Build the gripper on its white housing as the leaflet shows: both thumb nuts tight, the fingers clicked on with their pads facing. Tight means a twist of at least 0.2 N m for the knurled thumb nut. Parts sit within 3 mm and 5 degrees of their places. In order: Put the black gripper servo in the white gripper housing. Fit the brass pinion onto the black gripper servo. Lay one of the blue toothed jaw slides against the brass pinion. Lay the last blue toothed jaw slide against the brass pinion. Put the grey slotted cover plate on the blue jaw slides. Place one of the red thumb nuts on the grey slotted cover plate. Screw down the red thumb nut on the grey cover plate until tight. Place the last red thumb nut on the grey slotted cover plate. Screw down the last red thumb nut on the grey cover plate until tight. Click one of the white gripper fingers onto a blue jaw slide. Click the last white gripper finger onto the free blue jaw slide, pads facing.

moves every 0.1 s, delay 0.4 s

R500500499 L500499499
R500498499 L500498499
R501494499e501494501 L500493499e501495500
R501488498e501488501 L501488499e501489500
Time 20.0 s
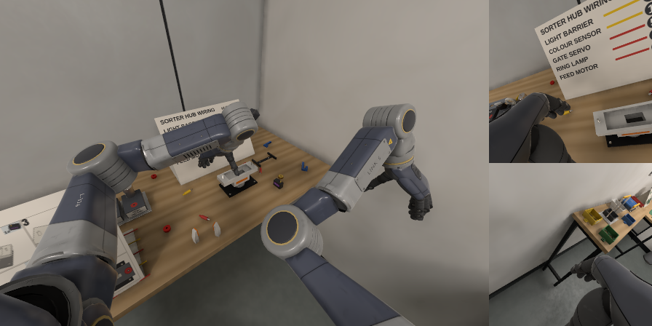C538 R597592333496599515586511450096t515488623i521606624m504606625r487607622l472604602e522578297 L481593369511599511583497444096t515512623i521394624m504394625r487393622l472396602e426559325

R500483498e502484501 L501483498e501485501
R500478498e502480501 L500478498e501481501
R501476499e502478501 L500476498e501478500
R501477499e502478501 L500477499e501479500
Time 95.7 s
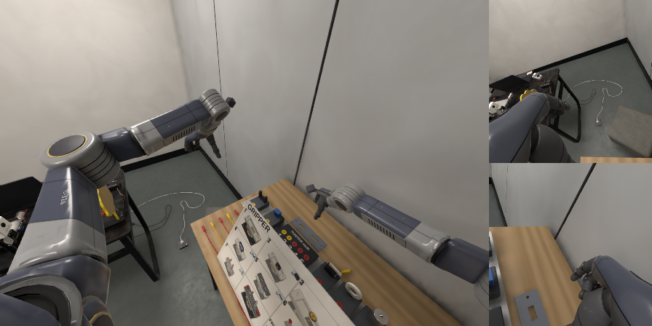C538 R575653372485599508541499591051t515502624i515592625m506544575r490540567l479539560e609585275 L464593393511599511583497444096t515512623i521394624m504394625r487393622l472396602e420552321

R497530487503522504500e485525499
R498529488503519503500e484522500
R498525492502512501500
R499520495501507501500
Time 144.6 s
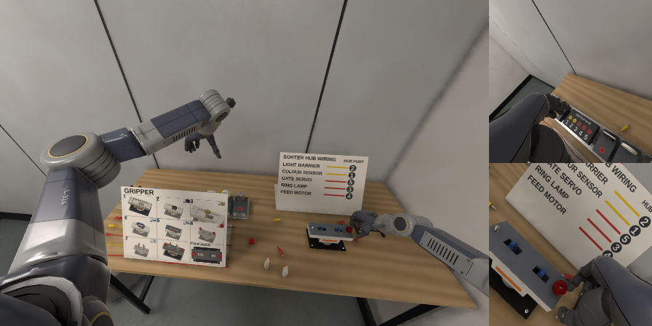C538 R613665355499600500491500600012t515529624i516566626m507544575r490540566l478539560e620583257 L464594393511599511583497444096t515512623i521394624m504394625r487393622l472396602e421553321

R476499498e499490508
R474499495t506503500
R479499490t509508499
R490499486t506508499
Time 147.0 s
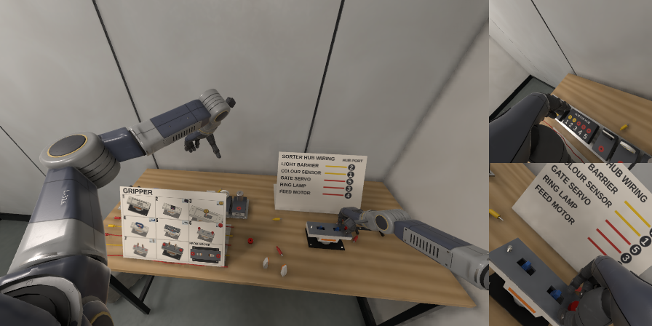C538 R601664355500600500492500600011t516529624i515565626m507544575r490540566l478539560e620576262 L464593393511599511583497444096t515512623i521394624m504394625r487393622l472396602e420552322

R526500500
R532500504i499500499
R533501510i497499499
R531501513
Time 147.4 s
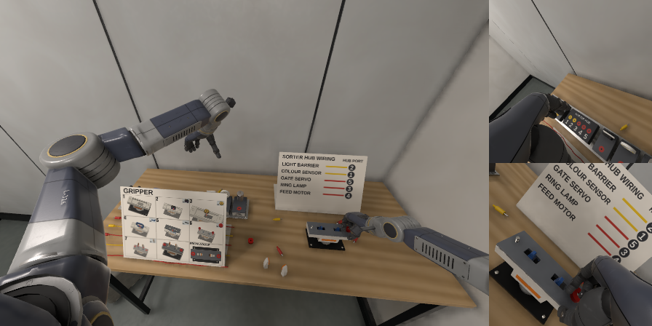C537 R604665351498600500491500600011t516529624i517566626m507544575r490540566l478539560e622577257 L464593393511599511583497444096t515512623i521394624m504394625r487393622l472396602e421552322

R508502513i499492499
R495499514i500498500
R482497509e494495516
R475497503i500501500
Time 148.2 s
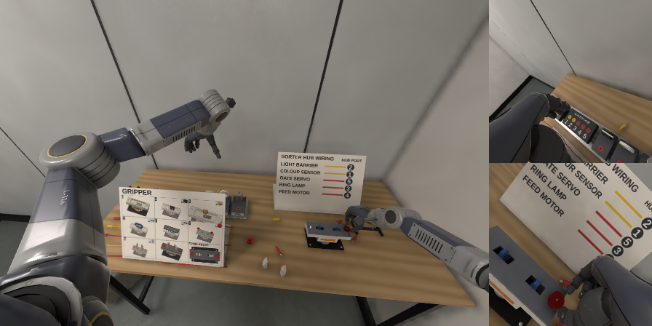C538 R608665359500600500492500600013t510526624i515565625m507544575r490540566l478539560e618580263 L463593393511599511583497444096t515512623i521394624m504394625r487393622l472396602e420552322

R499499483t501502500e505492493
R505499483t499500500
R514499488t498499500
R521500495
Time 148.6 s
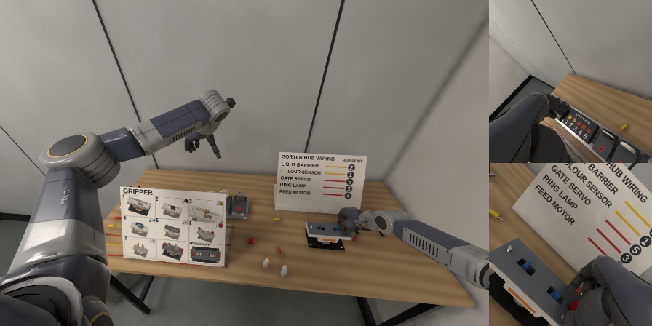C538 R601665355500600500492500600011t516529624i515565625m507544575r490540566l478539560e620576262 L464593393511599511583497444096t515512623i521394624m504394625r487393622l472396602e420552322

R525500500
R532500503i499500500
R533500510i497500500
R525502512
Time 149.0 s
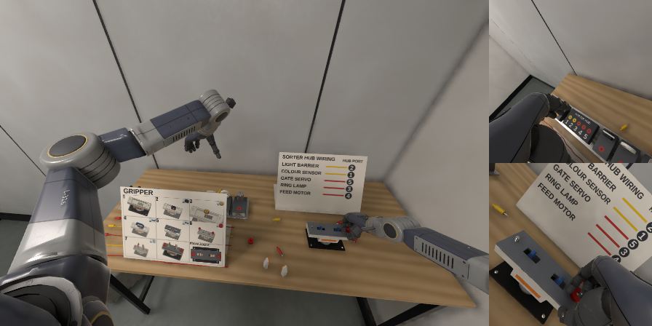C537 R604665351498600500491500600011t515529624i517566625m507544575r490540566l478539560e622576258 L464593393511599511583497444096t515512623i521394624m504394625r487393622l472396602e421553322

R503501514i499494499
R493498514i499499499e492498518
R482497509
R476498503i500501500
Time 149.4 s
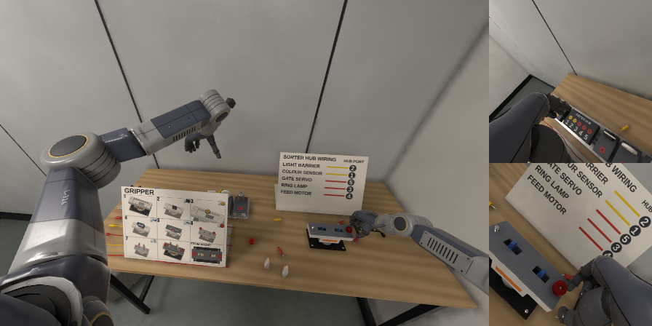C538 R613665355499600500491500600012t515529624i516566626m507544575r490540566l478539560e620582258 L464594393511599511583497444096t515512623i521394624m504394625r487393622l472396602e421553321

R475499498
R474500494t506502500
R479499490t509508500
R490499486t507508499e503489498
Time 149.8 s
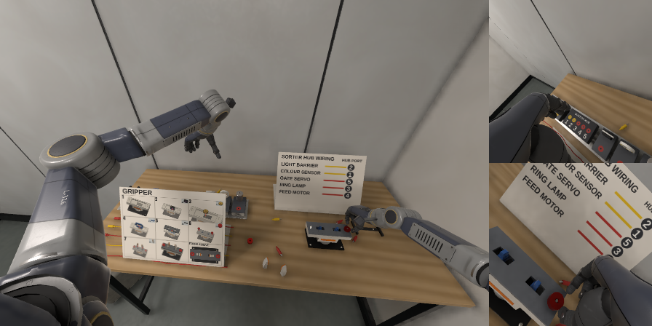C538 R609665359500600500492500600013t509526624i515565625m507544575r490540566l478539560e619579263 L464593393511599511583497444096t515512623i521394624m504394625r487393622l472396602e420552322

R499499483t502502500
R505499483t499500500
R514499488t498499500
R521500495
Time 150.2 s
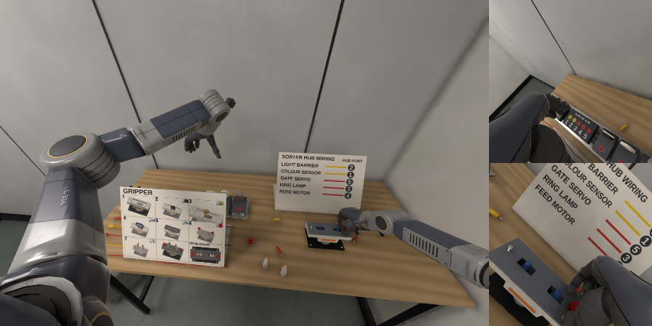C538 R601665355500600500492500600011t516529624i515566625m507544575r490540566l478539560e619574263 L464593393511599511583497444096t515512623i521394624m504394625r487393622l472396602e420553322

R525500500i499499500
R532500504
R533500510
R527502512i496492498
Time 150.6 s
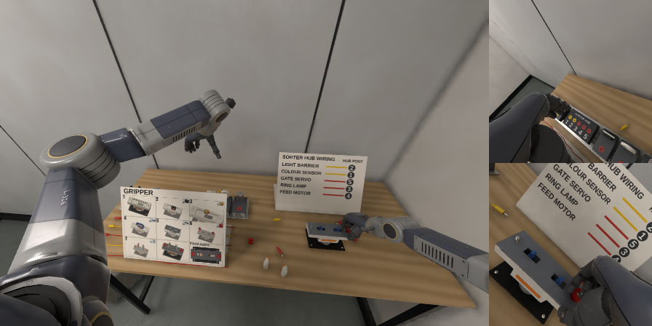C537 R604665351498600500491500600011t515529624i517566625m507544575r490540566l478539560e622576258 L464594393511599511583497444096t515512623i521394624m504394625r487393622l472396602e421553322

R504501513i499494499
R495498513i500499500e492500519
R493497508
R495498503
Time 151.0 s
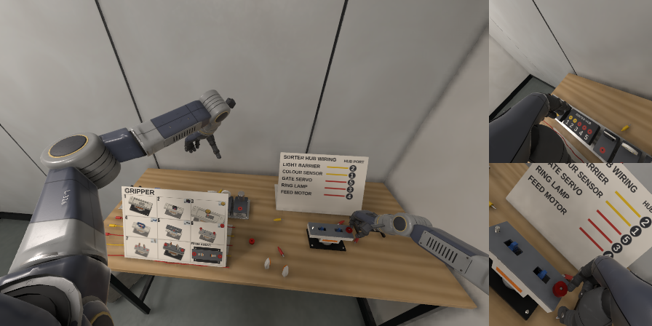C538 R613665355499600500491500600011t515529624i515566625m507544575r490540566l478539560e621581258 L464594393511599511583497444096t515512623i521394624m504394625r487393622l472396602e421553321

hold
hold
hold
hold
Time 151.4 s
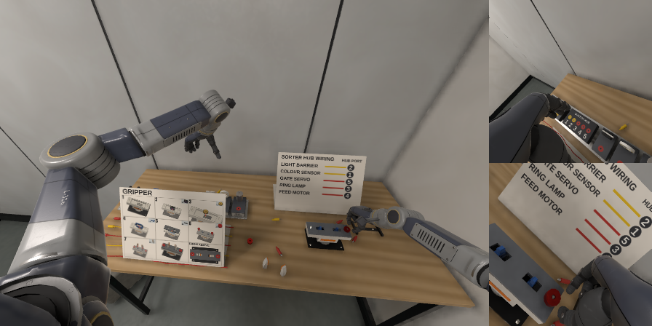C538 R612665359500600500492500600011t515529624i515565625m507544575r490540566l478539560e619581263 L464594393511599511583497444096t515512623i521394624m504394625r487393622l472396602e421553322

R489499499
R478499500t500495500i500504500
R474498498t500494500i500506500
R473499494t506495501i500505500
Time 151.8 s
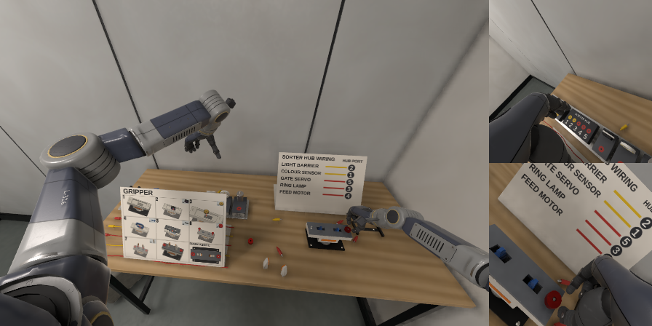C538 R612665359500600500492500600011t515529624i515565625m507544575r490540566l478539560e618581263 L463594393511599511583497444096t515512623i521394624m504394625r487393622l472396602e420553322

R478499489t511500501e501487504
R491498486500499499500t505502500e503490498
R500499490500492499500t501502500e504512487
R506500497500485500500t499502500e500535484
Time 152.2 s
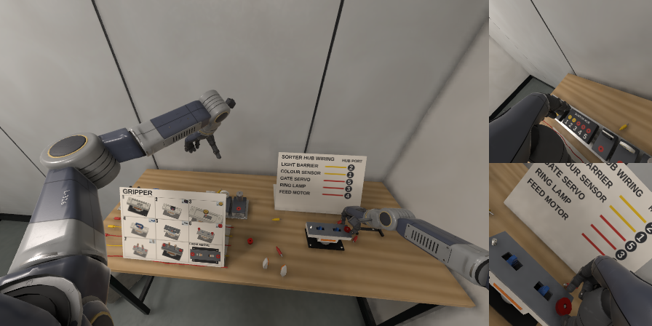C538 R602666358499600500492500600022t512520624i515570625m507544575r490540566l478539560e618577265 L463594393511599511583497444096t515512623i521394624m504394625r487393622l472396602e420553322

R509500499499481501500t498501500e495541488
R511499502500477500500e488539498
R512499503500472500500e483530512
R507499502500478500500
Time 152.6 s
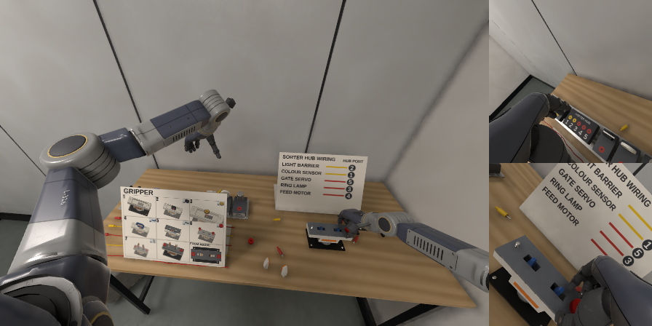C538 R602665355501600500480500598020t516522625i515571626m507544575r490540566l478539560e620581260 L464593393511599511583497444096t515512623i521394624m504394625r487393622l472396602e421553322

R501499500501490500500
hold
hold
R500499499
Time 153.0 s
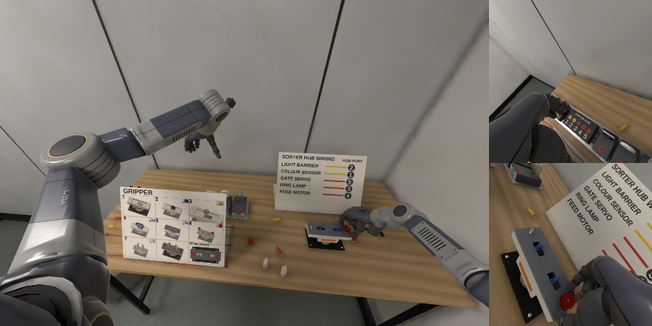C538 R606665356500600499448500585020t515523625i515571626m507544575r490540566l478539560e614593262 L464593393511599511583497444096t515512623i521394624m504394625r487393622l472396602e420553322

Rt500498500i500503500m499500501
Rt500490501i501512501m499502515
Rt500477501i503524501m498514536
Rt500471499i507529499m498544547
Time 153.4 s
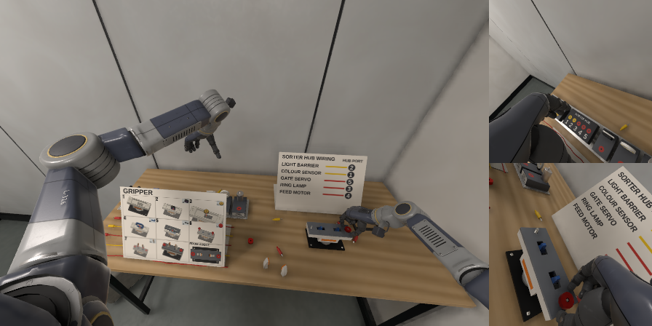C538 R607665356500600500446500584020t515523625i515571626m507544575r490540566l478539560e614593262 L464593393511599511583497444096t515512623i521394624m504394625r487393622l472396602e420552322

Rt500475497i506519498m500558534
Ri506512497m502543514
Rm502525501
hold
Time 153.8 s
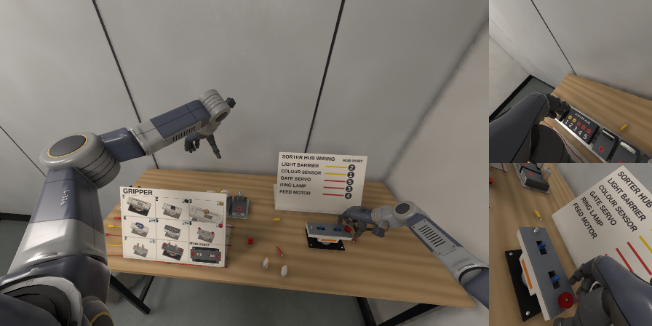C538 R607665357500600500446500584058t515503626i518594627m504557611r490540566l478539560e614593262 L464593393511599511583497444096t515512623i521394624m504394625r487393622l472396602e420552321

Ri500501500
hold
Rt500510501i500490501m500495500
Ri500491501
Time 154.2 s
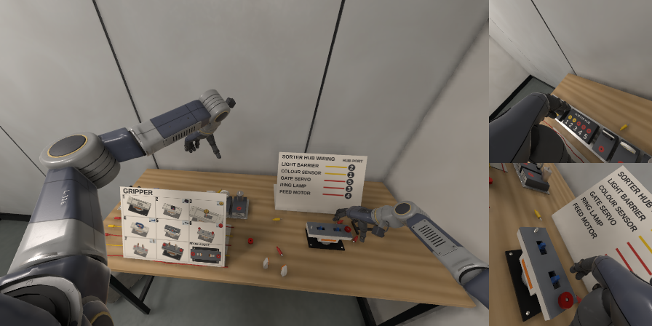C538 R607665357500600500446500584096t515488623i524606624m506604625r490540566l478539560e614593262 L464593393511599511583497444096t515512623i521394624m504394625r487393622l472396602e420552322

Rt500509501i500493500m500495500
Rt500507500i500494500m500495500
Rt500507500i500493500m500495500
Rt500507500i500493500m500495500
Rt500507500i500494500m500495500
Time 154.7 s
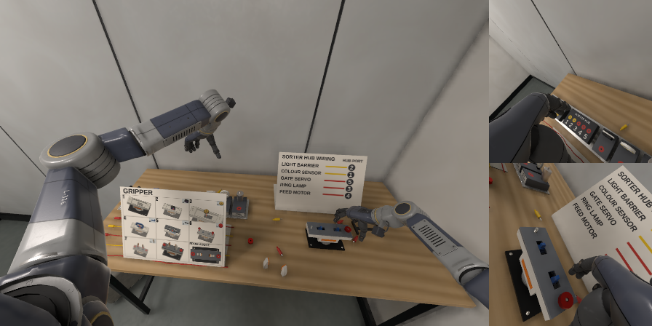C538 R607665357500600500446500584087t515497624i524597625m506601625r490540566l478539560e614593262 L464593393511599511583497444096t515512623i521394624m504394625r487393622l472396602e420552322

Rt500507500i500493500m500495500
Rt500506500i500494500m500495500
Rt500505500i500494500m500495500
Rt500504500i500495500m500495500
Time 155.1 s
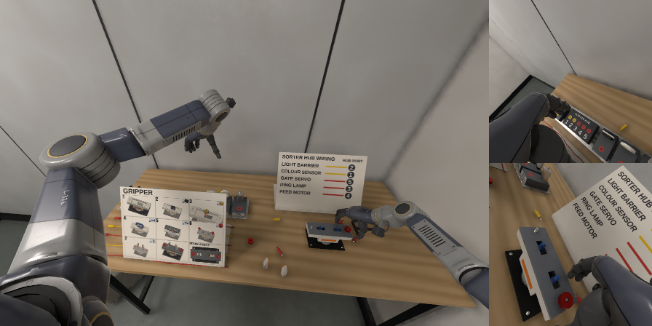C538 R607665357500600500446500584073t515505624i524590625m506596625r490540566l478539560e614593262 L464593393511599511583497444096t515512623i521394624m504394625r487393622l472396602e420552322

Rt500504500i500494500m500495500
Rt500504500i500495500m500495500
Ri500495500m500495500
Rt500504500i500495500m500495500
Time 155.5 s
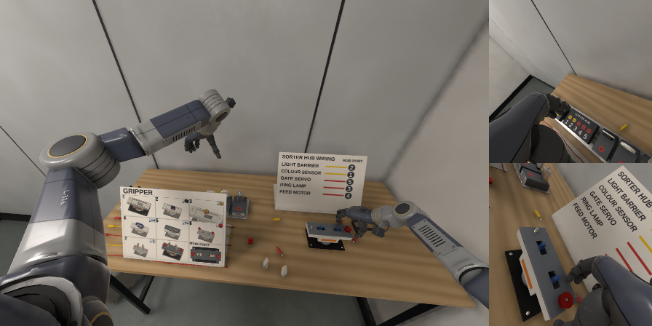C538 R607665357500600500446500584059t515512624i523582625m506589625r490540566l478539560e614593262 L464593393511599511583497444096t515512623i521394624m504394625r487393622l472396602e420552322

Rm500495500
Rt500503500i500496500m500495500
Rt500503500i500496500m500495500
Rt500503500i500496500m500495500
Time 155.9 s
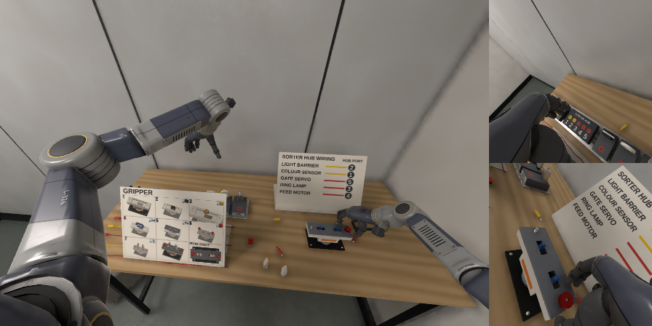C538 R607665357500600500446500584049t515516624i523576625m506583625r490540566l478539560e614593262 L464593393511599511583497444096t515512623i521394624m504394625r487393622l472396602e420552322

Rt500503500i500496500m500495500
Rt500503500i500496500m500495500
Rt500503500i500496500m501495500
Rt500503500i500496500m501495500
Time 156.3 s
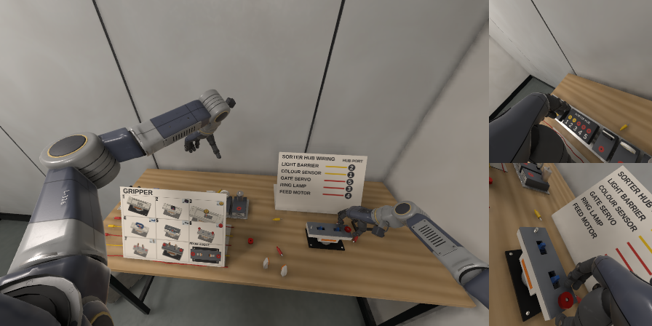C538 R607665357500600500446500584039t515520624i523571625m506577625r490540566l478539560e614593262 L464593393511599511583497444096t515512623i521394624m504394625r487393622l472396602e420552322

Rt500503500i500496500m500495500
Rt500503500i500496500m500495500
Rt500504500i500496500m500495500
Ri500501500m500495500
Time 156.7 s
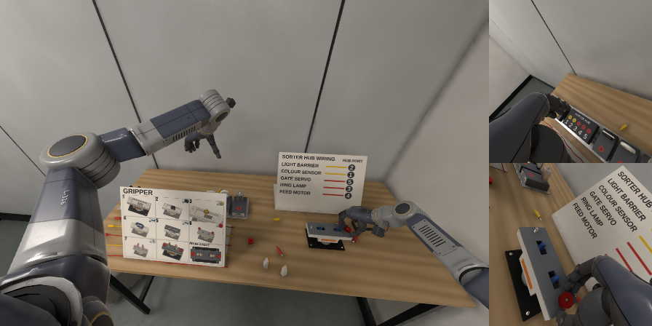C538 R607665357500600500446500584031t515523624i523566625m506571625r490540566l478539560e614593262 L464593393511599511583497444096t515512623i521394624m504394625r487393622l472396602e420552322

Rt500504500i500501500m500495500
Rt500499500m500495500
Rm500498500
Rt501512497i499494498m499495497r500500499l501500499
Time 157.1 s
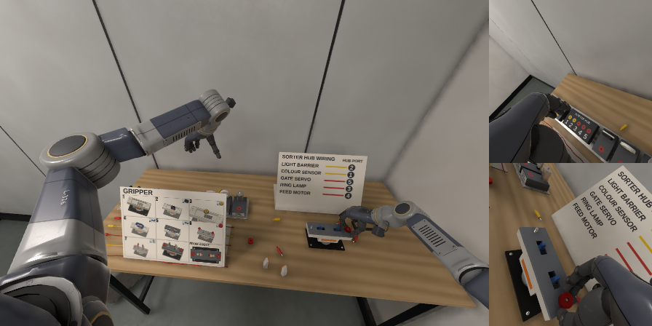C538 R607665357500600500446500584022t515526624i524562625m507565625r490540566l478539560e614593262 L464593393511599511583497444096t515512623i521394624m504394625r487393622l472396602e420552322

Rt502525492i498488496m499489494r500500497l501500497
hold
Rt502526491i498488496m500489495r500500497
R499498499r500500497l501500498
Rl501500498
